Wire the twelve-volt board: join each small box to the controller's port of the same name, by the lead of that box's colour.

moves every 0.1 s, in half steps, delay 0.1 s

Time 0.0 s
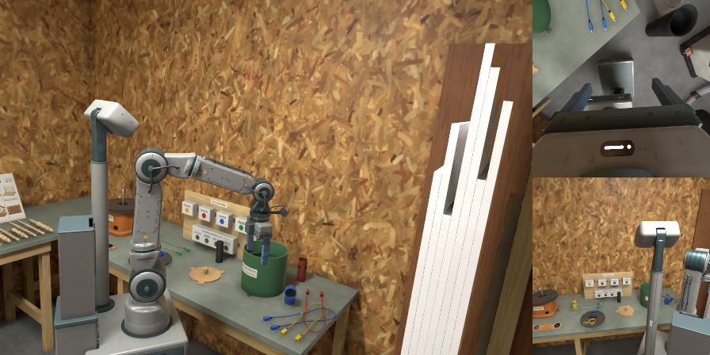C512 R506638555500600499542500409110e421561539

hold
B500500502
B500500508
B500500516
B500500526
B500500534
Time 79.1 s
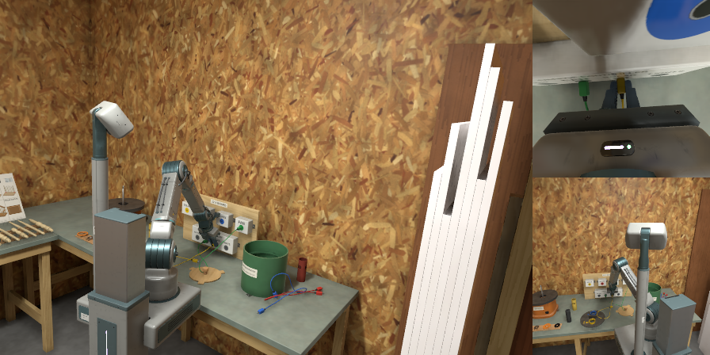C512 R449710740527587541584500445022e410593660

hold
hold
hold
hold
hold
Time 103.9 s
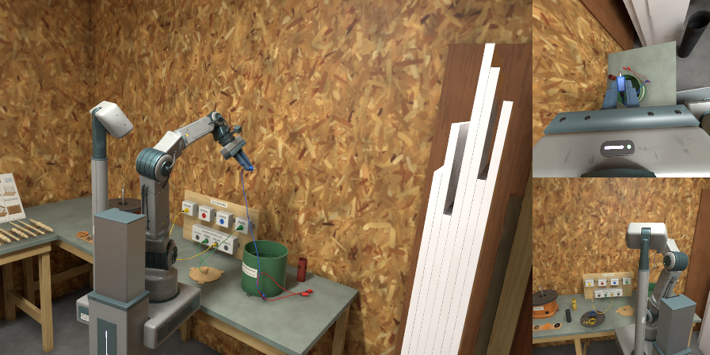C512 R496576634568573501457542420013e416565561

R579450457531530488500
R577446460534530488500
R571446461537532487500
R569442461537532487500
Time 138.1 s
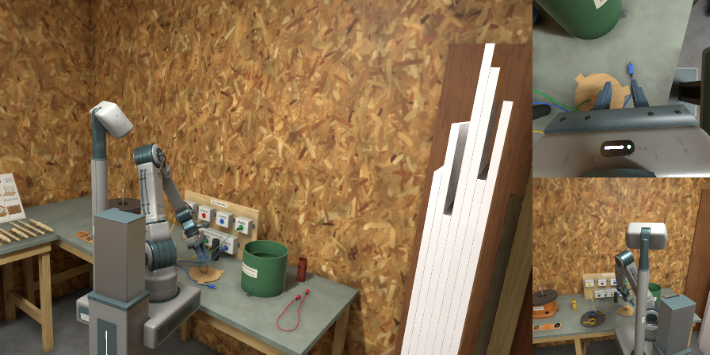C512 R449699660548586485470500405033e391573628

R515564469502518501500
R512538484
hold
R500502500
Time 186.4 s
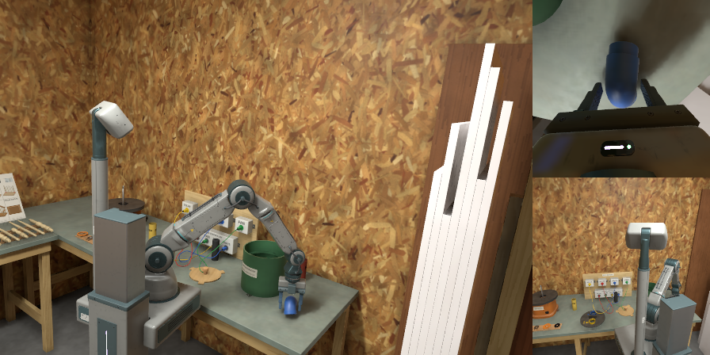C512 R545720613500600495600499492069e487596602

R504498505530498490500
R503498510538498489500
R503496512548498486500
R503494512554498485500
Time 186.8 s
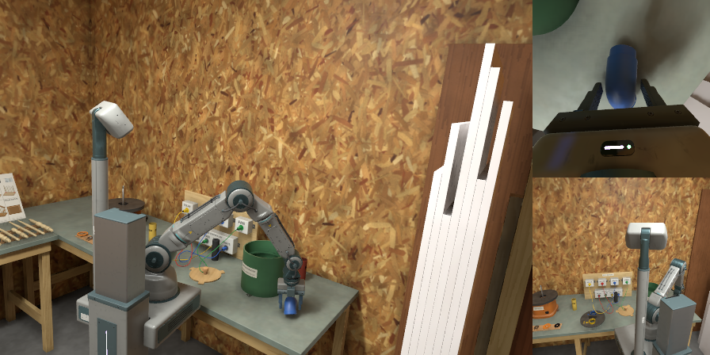C512 R546719615507598517600494492069e487595590

R502496514557496483500
R502496514557496483500
R503496512557498483500
R504494511555498483500
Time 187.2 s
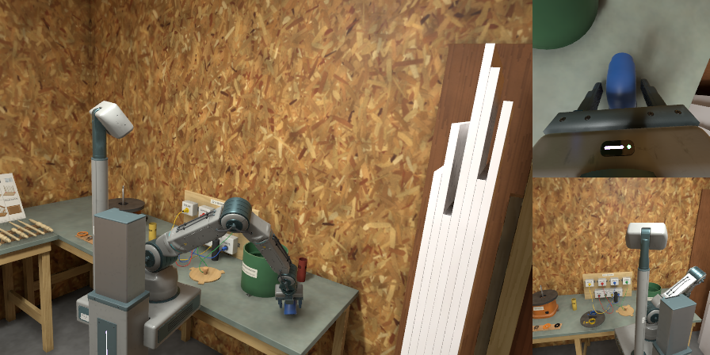C512 R546718617517584552599486490069e486602558

R503494510548498486500
R501496508538498489500
R500498507526500492500
R500500503516500495500
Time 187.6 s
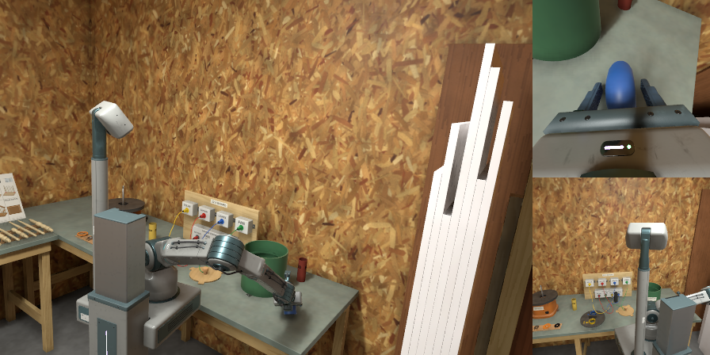C512 R547717619523562575597480486069e482624530

R500498503510500497500
R500500500504500498497
hold
R499500502500500500497
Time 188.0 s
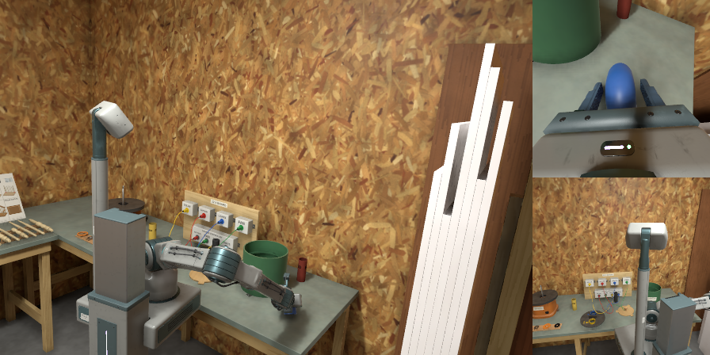C512 R547717619525558578597479485066e480632525

R499500502500500500497
R500500500500500500497
R500500500500500500497
R500500500499500502497
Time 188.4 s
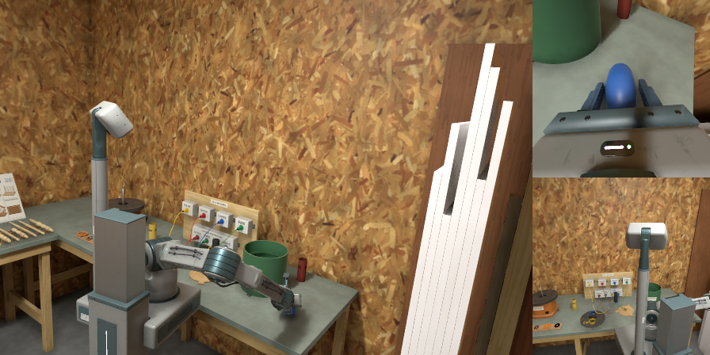C512 R547717619525557578596479485060e480632525

R500500500499500502497
R500500500500500500497
R500500500500500500497
R500500500500500500497
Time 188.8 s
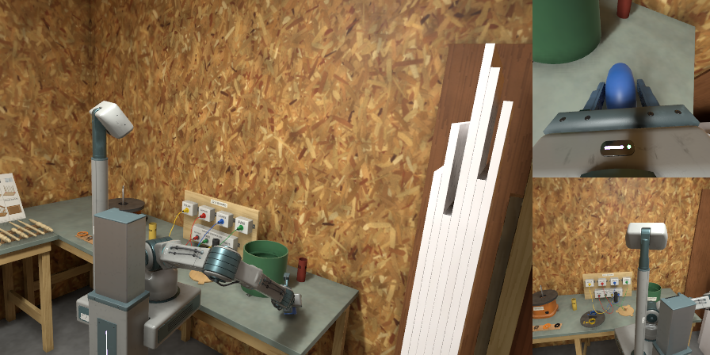C512 R547717619525558578597479485054e480632525

R500500500500500500497
R500500500500500500497
R500500500500500500497
R499500502500500500497
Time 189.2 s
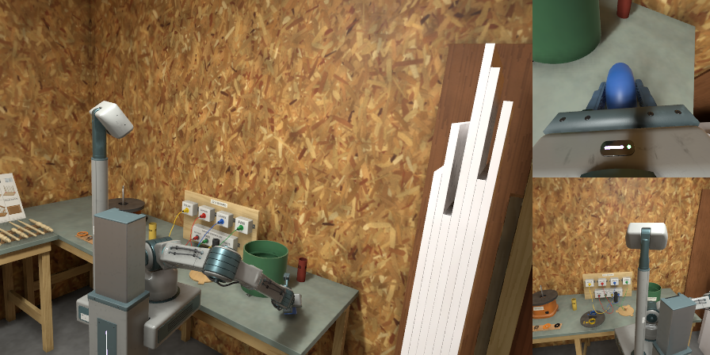C512 R547717619525558578597479485048e480632525

R500500500500500500497
hold
R500500500
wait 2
R499488502496500502500
R500478503490500503500
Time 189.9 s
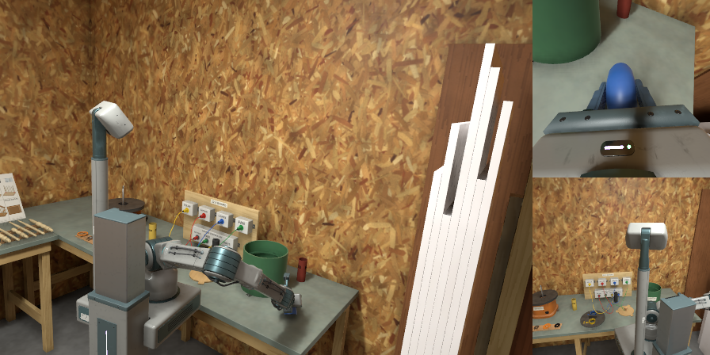C512 R547717619525558578597479485048e480631525

R501474506481500506500
R501480508474502508500
R504482511467504511500
R503486512462504511500
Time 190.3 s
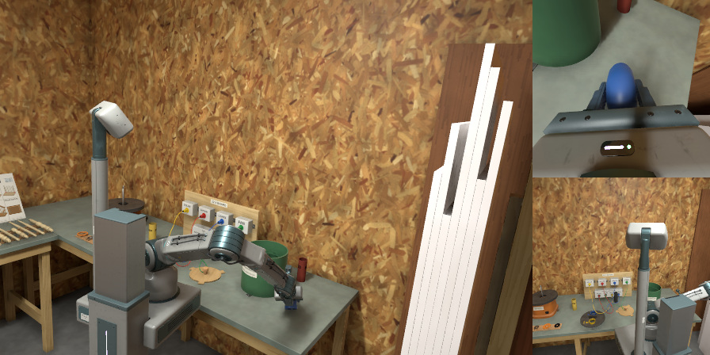C512 R547713621522569569597482487048e482618534

R505488514458504513500
R505490516454504515500
R505494516451506516500
R505496516452506514500
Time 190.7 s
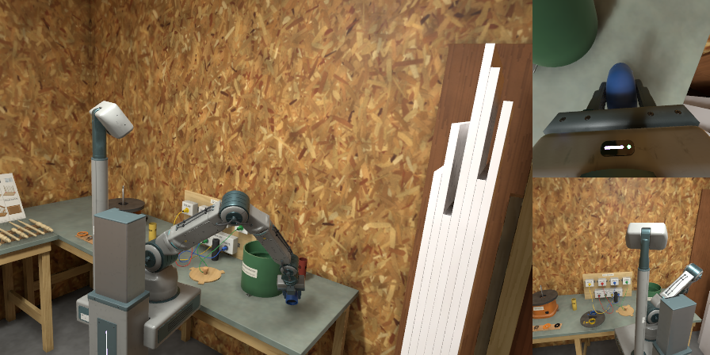C512 R548711624515590540599489489048e485595572

R506500515452504514500
R506504512455504514500
R505508514458504513500
R503510510463504513500
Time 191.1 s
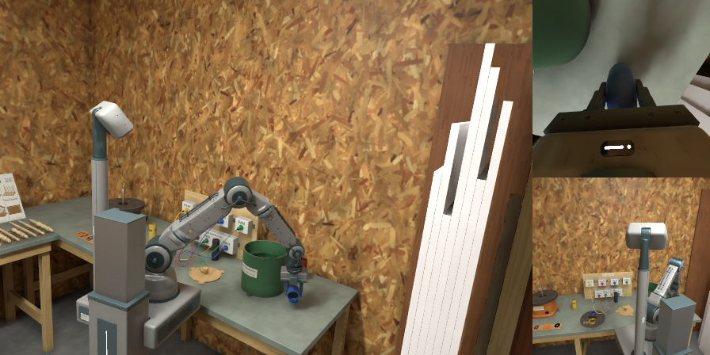C512 R550711626507599511599495488048e484593598

R504510508470504510500
R502510507477502508500
R499510504485500504500
R500508503490500503500
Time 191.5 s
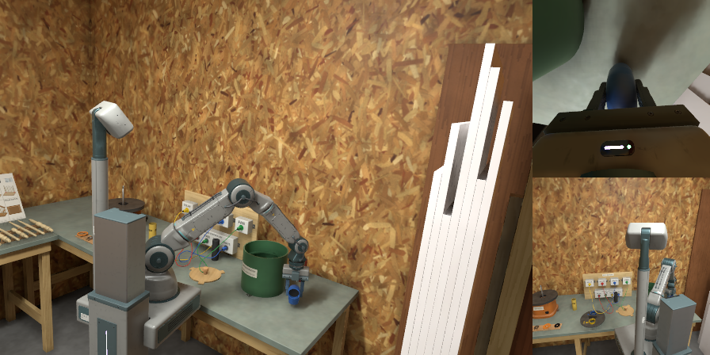C512 R550713628501600495599498487048e486596608

hold
R500502500497500500500
hold
hold
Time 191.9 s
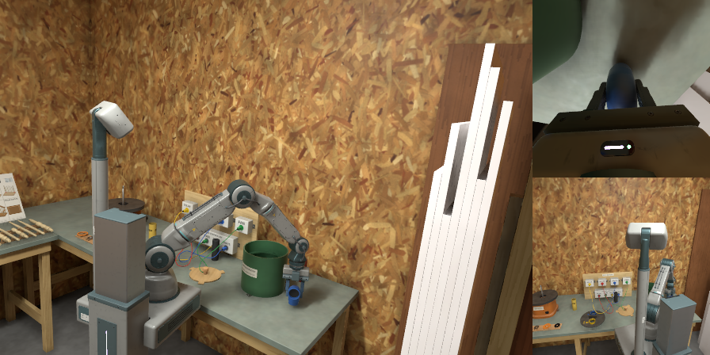C512 R550714628500600491599498487048e486598611

R500500500
R500502500500500500496
R500506500500500500509
R500508500
R500510500
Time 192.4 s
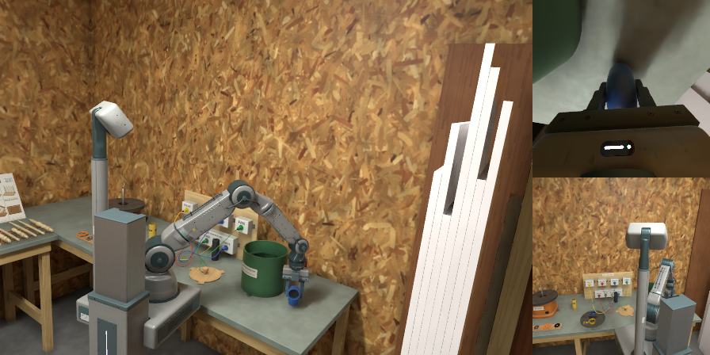C512 R550715628501600491599498487048e486598611

R500510500
R500508500
R500508500
hold
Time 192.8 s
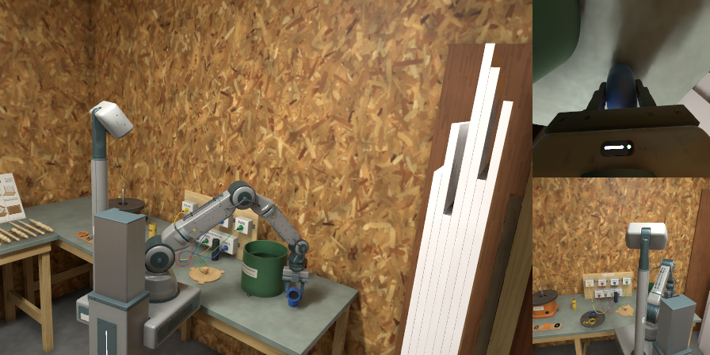C512 R550716628500600491599498487048e487599611

hold
hold
R500504500500500500510
R498502499500500500509
hold
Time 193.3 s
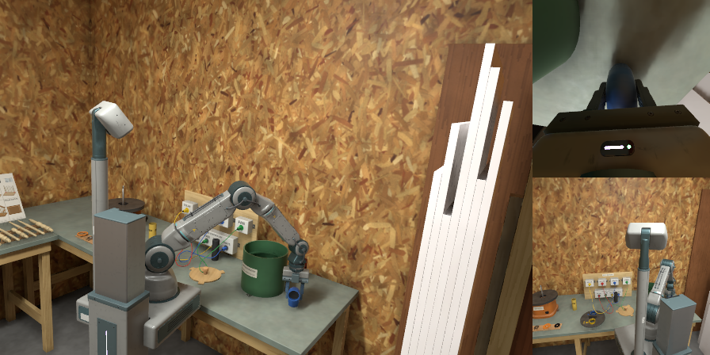C512 R550717628500600491599499487058e487600611

R500500500500500500514
hold
hold
hold
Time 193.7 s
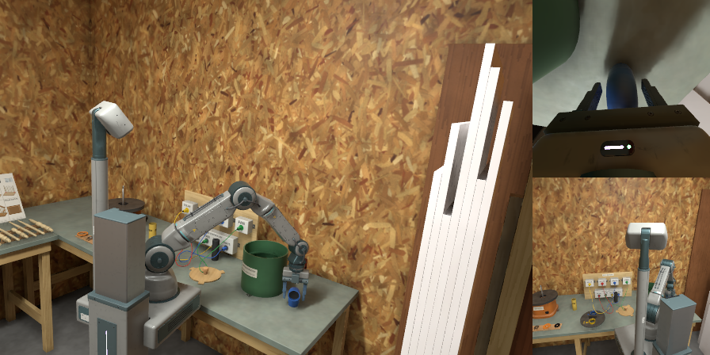C512 R550717628500600491599499487071e487600611

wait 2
R497480500
R498456499
R498430499
R501414496
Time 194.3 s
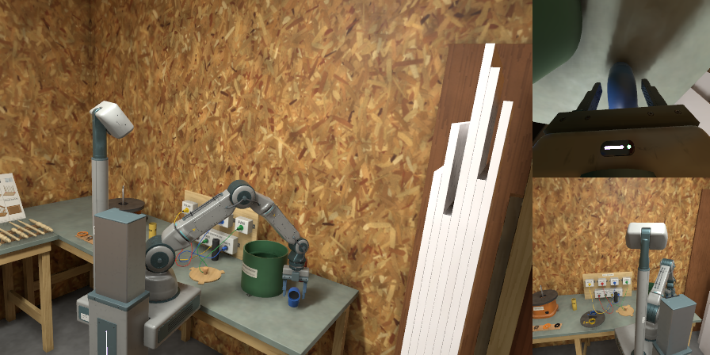C512 R550713628500600491599499487071e486597611

R502404491
R499400484
R499400477
R500402470
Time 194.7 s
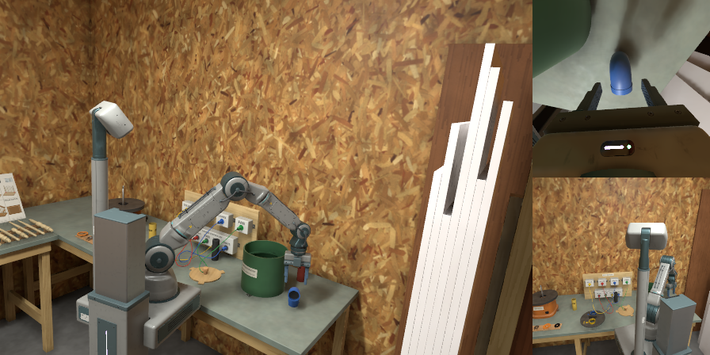C512 R550692626501600491599498487071e477587606

R502408464
R501416461
R502432464
R501450471
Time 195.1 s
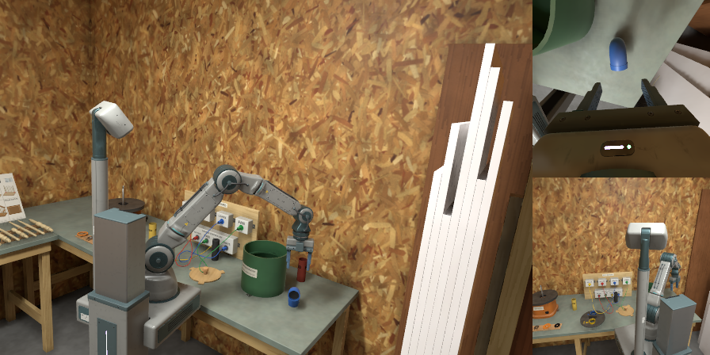C512 R551674618501600491599498487071e471581602

R502474484
hold
hold
hold
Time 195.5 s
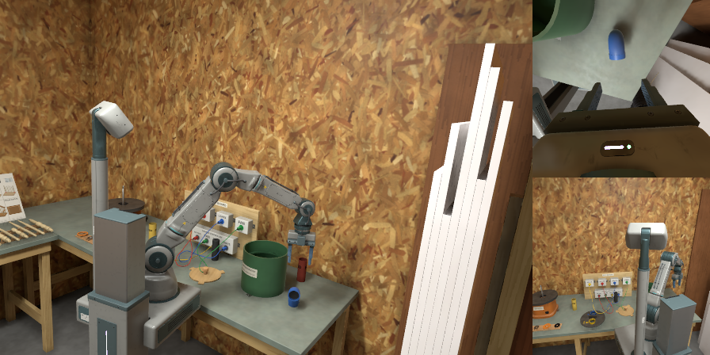C512 R551669615500600491599499487071e470580601

hold
hold
hold
hold
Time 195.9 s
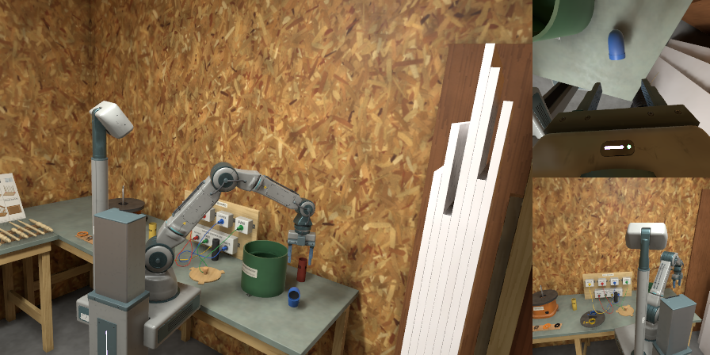C512 R551669615500600491599499487071e470580601

hold
hold
hold
hold
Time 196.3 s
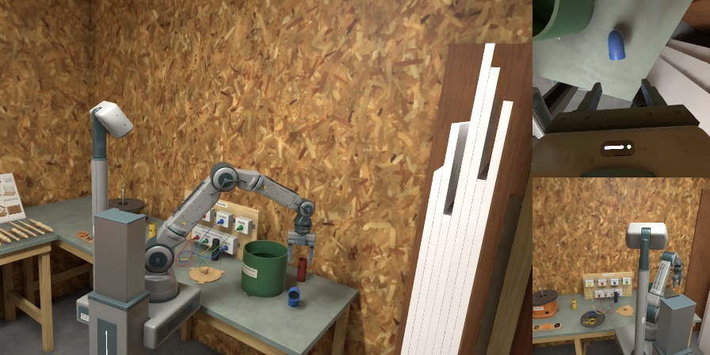C512 R551669615500600491599499487071e470580601

done
